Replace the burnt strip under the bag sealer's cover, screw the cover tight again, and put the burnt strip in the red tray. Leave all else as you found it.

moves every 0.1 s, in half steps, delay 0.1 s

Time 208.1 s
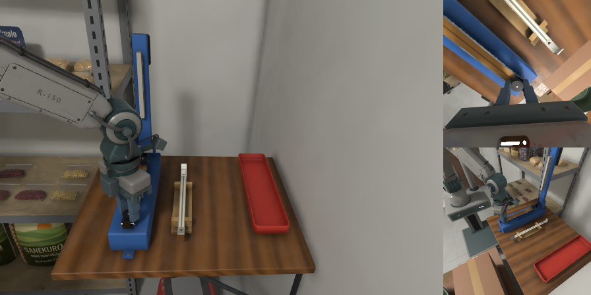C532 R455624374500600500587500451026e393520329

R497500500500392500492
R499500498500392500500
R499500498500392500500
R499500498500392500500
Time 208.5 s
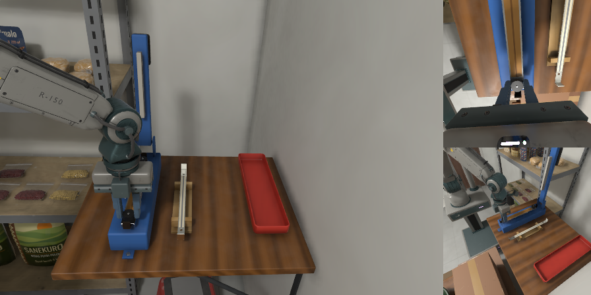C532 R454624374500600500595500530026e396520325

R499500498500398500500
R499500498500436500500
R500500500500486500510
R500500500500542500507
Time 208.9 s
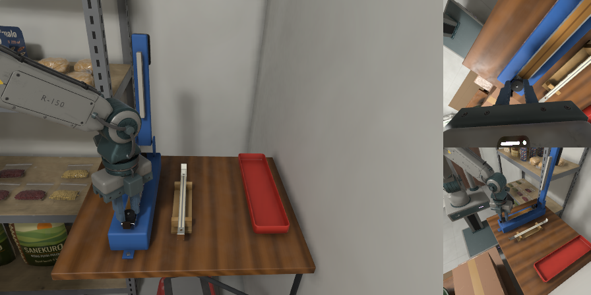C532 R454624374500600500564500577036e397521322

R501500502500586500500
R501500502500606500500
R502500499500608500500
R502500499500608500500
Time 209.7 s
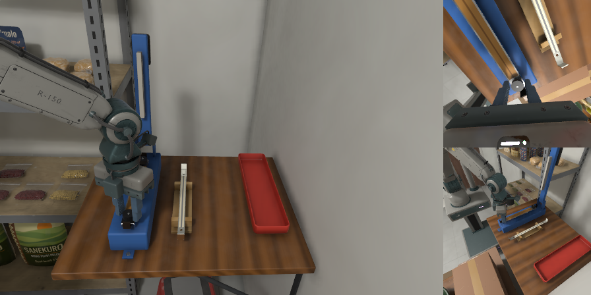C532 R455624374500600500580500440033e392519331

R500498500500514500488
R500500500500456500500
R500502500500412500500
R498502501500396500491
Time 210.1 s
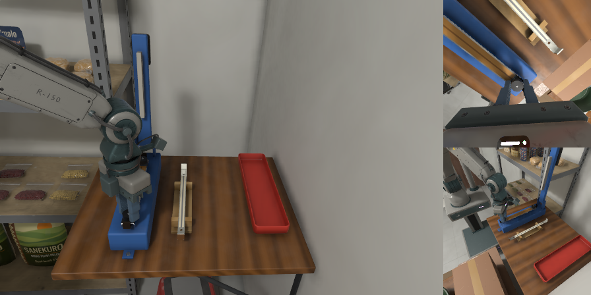C532 R454624374500600500592500460026e393520329

R497500500501392502500
R497502500501390502500
R497502500500392500500
R499500498500392500500
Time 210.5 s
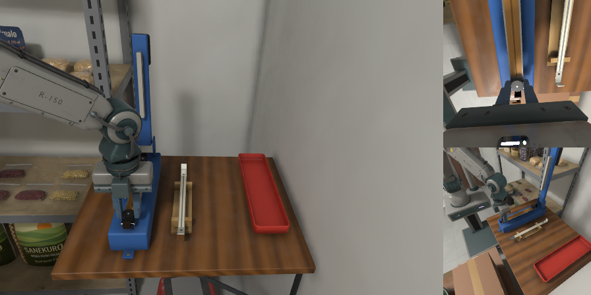C532 R454624374500600500595500530026e396520325

R499500498500398500500
R499500498500436500500
R500500500500486500510
R500500500500542500507
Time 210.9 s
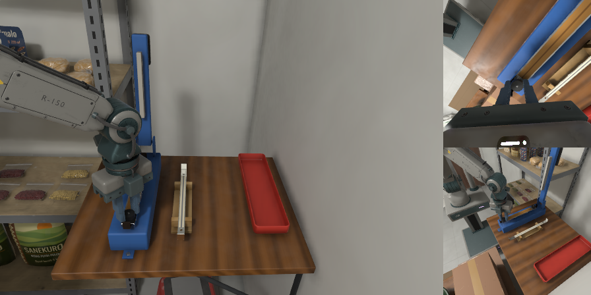C532 R454624374500600500564500577036e398521322

R501500502500586500500
R501500502500606500500
R501500502500610500500
R502500499500608500500
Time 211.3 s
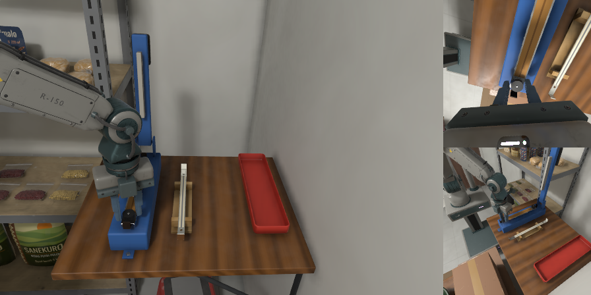C532 R454624374500600500599500515033e395520326

R502500499498608501500
R502500499498608501500
R502500499500600500500
R500498500500562500500
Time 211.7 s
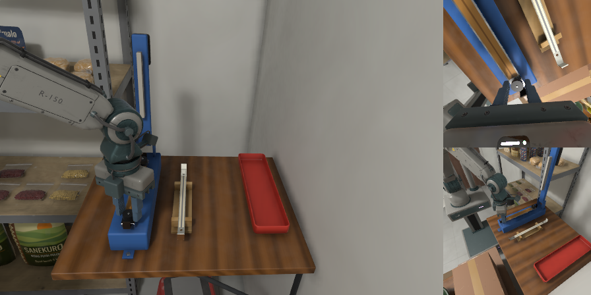C532 R455624374500600500585500447033e392520331

R500500500500514500488
R500500500500458500500
R498500501500414500500
R497500500500394500492
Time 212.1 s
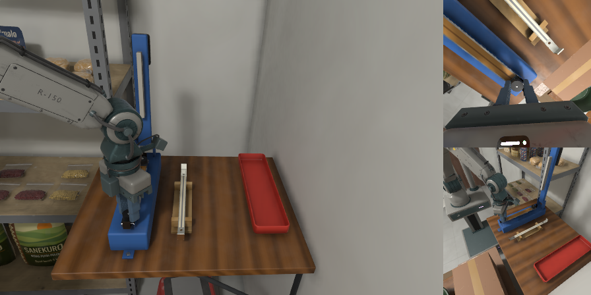C532 R455624374500600500587500451026e393520330

R497500500500392500492
R499500498500392500500
R499500498501392502500
R499500498501392502500
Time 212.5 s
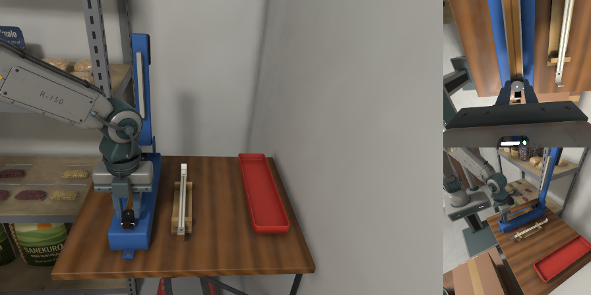C532 R454624374500600500592500540026e396521325

R499500498500398500500
R499500498500436500500
hold
hold
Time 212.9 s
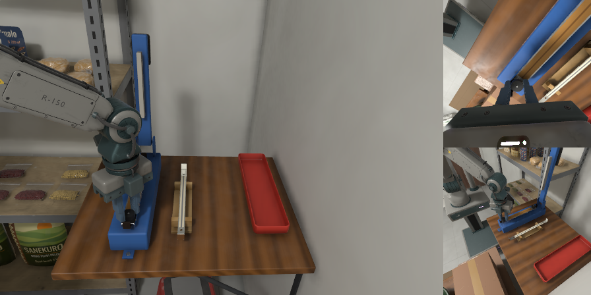C532 R454624374500600500562500578026e397521322

hold
R500500500500546500510
R500500500500592500507
R501500502500608500500
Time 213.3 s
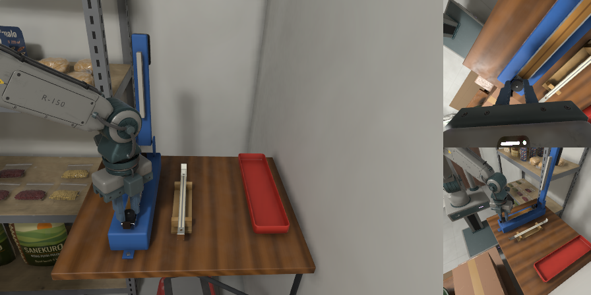C532 R454624374500600500579500562035e396521324

R501500502500608500500
R503500500500608500500
R502500499500608500500
R502500499500608500500
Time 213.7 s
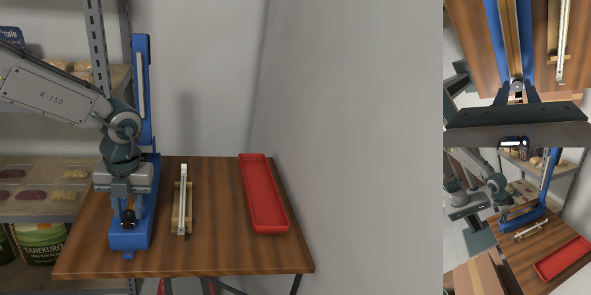C532 R454624374500600500599500484033e393520329

R502500499500600500500
R500498500500562500500
R500498500500514500488
R500500500500458500500
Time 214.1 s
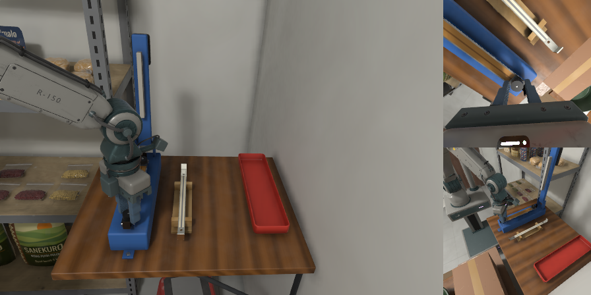C532 R454624374500600500574500433033e392519331

R498502501500414500500
R498500501500394500491
R498500501500392500500
R498500501500392500500
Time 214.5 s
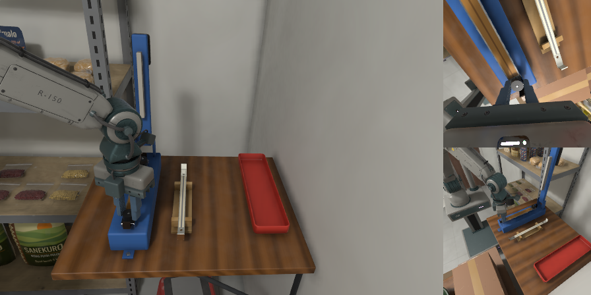C532 R454624374500600500599500490026e394520327

R497500500500392500500
R497500500500392500500
R499500498500398500500
R499500498501436502500
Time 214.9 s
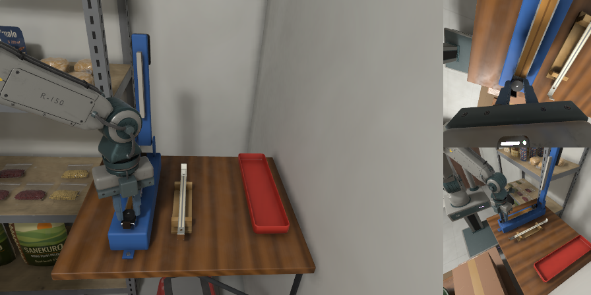C532 R454624374500600500576500565026e397521322

R500500500501486502510
R500500500500542500507
R500500500500586500500
R501500502500606500500
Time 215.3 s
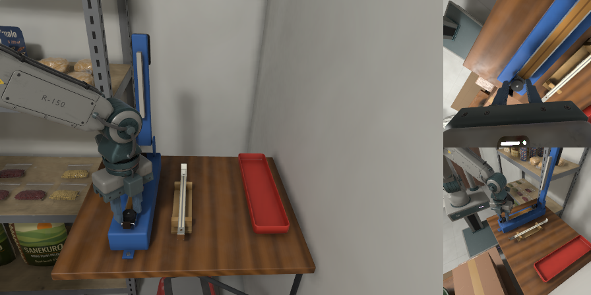C532 R454624374500600500584500554033e396521324

R501500502500608500500
R501500502500608500500
R502500499500608500500
R502500499498608501500
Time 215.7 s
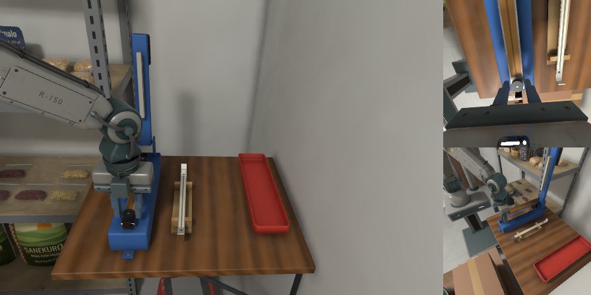C532 R454624374500600500599500485033e393520329

R502500499498602501500
R502500499500564500500
R500500500500514500488
R500500500500456500500
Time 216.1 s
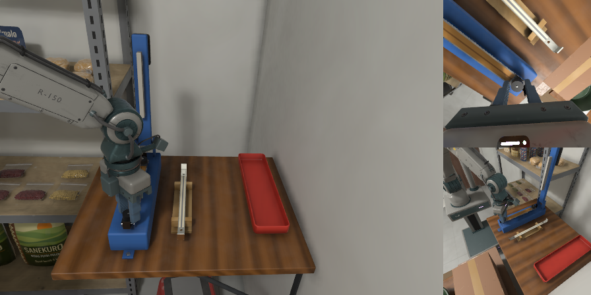C532 R455624374500600500575500434026e392519331

R498500501500414500500
R498500501500396500492
R498500501500390500492
R497500500502390499500
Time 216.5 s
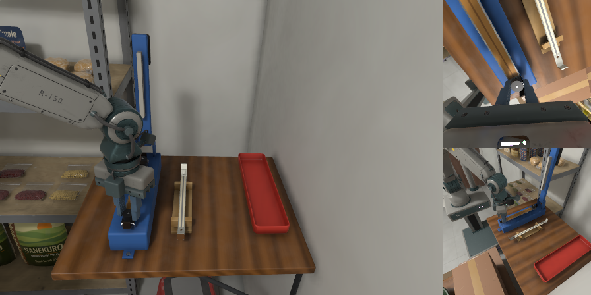C532 R454624374500600499600500500026e394520327

R497500500503392500500
R499500498500392500500
R499500498500400500500
R499500498500438500500
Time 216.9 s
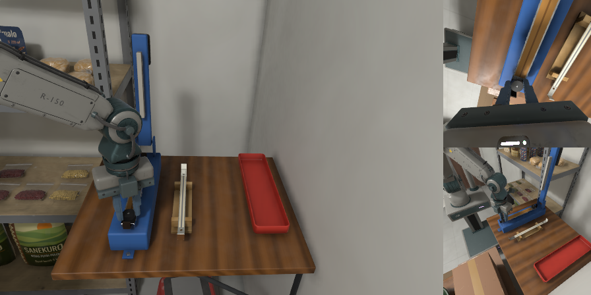C532 R454624374500600500576500565026e397521322

R500500500500486500510
R500500500500542500507
R500500500500586500500
R501500502500604500500
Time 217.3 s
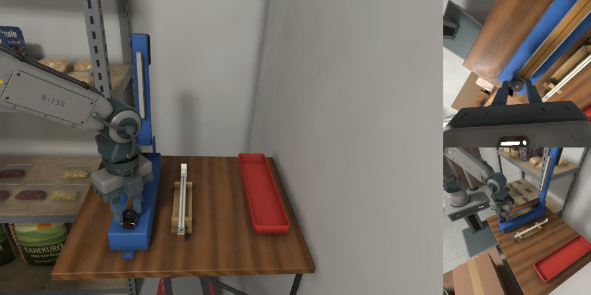C532 R454624374500600500585500553033e396521324

R501500502500608500500
R503498500500608500500
R502498499500608500500
R502500499500608500500
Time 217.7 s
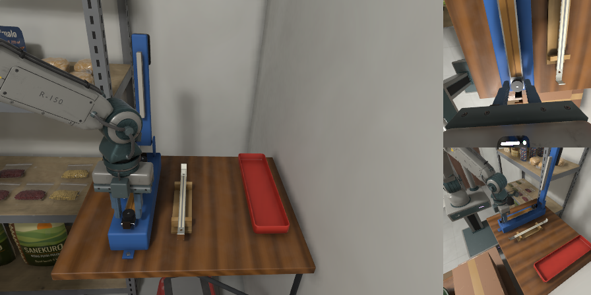C532 R454624374500600500597500475033e393520329

R502500499500602500500
R500500500500564500500
R500500500500514500488
R500500500500456500500
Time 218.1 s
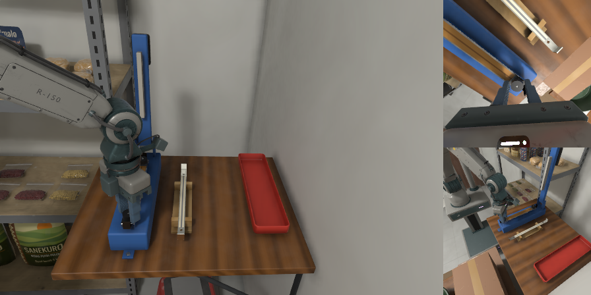C532 R455624374500600500575500434026e392519331

R498500501500414500492
R498500501500396500500
R498500501500390500500
R497500500500390500500
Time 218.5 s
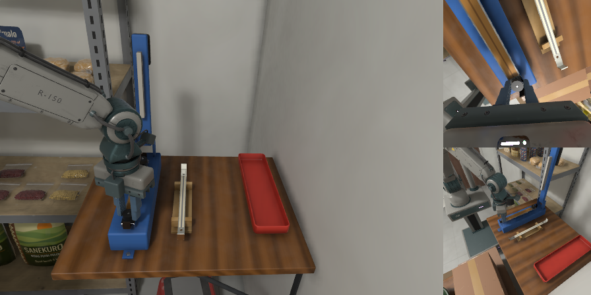C532 R454624374500600500599500489026e394520327

R497500500500392500500
R499500498500392500500
R499500498501400502500
R499500498501438502500
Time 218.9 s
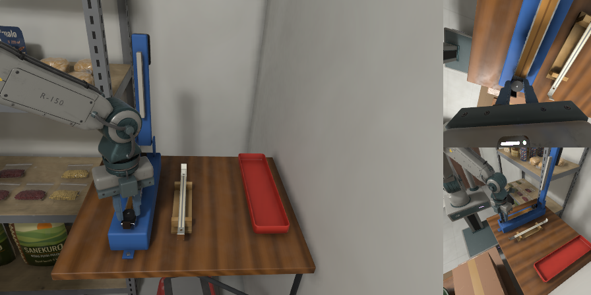C532 R454624374500600500576500565026e397521322

R500500500500478500500
hold
R500500500500500500500
hold
R500500500500508500510
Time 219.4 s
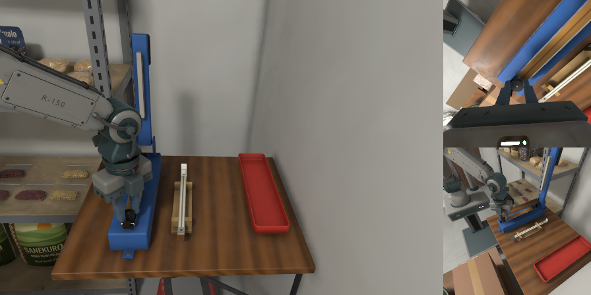C532 R454624374500600500562500578026e397521322

R500500500500546500507
R500500500500586500500
R501500502500604500500
R501500502500608500500
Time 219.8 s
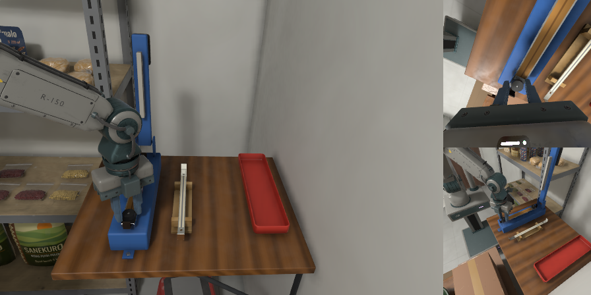C532 R454624374500600500594500535033e395520325

R501498502500608500500
R500498500498608501500
R502500499498608501500
R502500499500600500500
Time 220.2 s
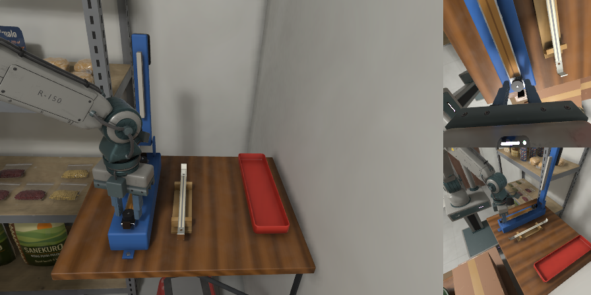C532 R454624374500600500594500465033e393520330

R502500499499562498500
R502500499500516500488
R500500500500458500500
R498500501500414500500
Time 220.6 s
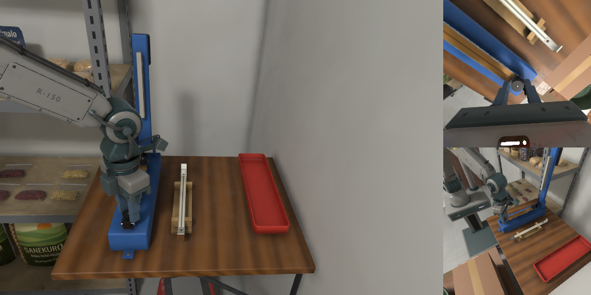C532 R455624374500600500582500443026e392519331

R497500500500394500492
R497500500500390500500
R497500500500392500500
R499500498501392502500
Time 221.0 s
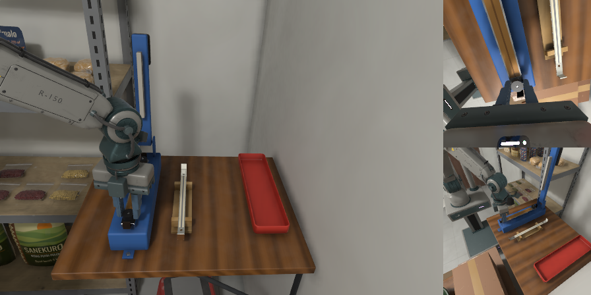C532 R454624374500600500599500510026e395520326

R499500498501392502500
R499500498500400500500
R499500498500436500500
R500500500500484500510
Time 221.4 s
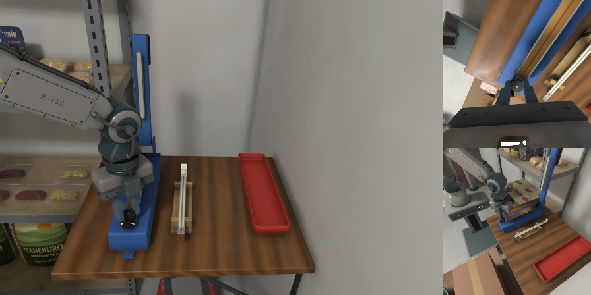C532 R454624374500600500566500575026e397521322

R500500500500542500507
R501500502500588500500
R501500502500606500500
R503500500500608500500
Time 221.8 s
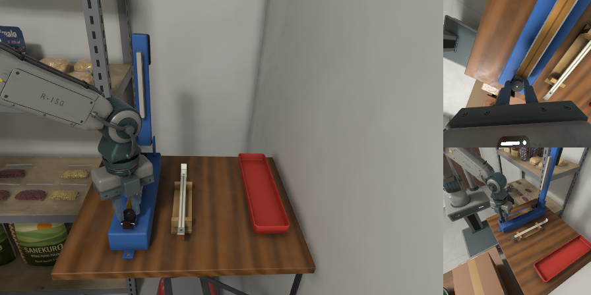C532 R454624374500600500590500544026e395520325

R502500499500608500500
R502498499500608500500
R502500499498608501500
R503500500498602501500
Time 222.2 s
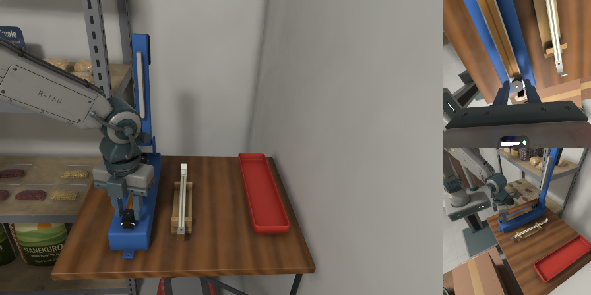C532 R454624374500600500590500455033e393520330

R500500500500564500500
R499500498500514500488
R499500498500456500500
R500500500500414500500
